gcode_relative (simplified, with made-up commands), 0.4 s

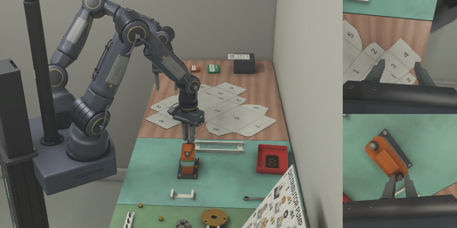R 413 -265 967, 0 0 -100, -39 92 0, 19. L 490 42 1043, 0 0 -100, -82 57 0, 65. Base. Camera -436 -1711 1911, 42 79 -45, 87 -49 -3

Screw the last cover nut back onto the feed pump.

T1 G91 G1 X0.0 Y-0.3 Z-0.3 A0.0 B0.0 C17.2 S17.7
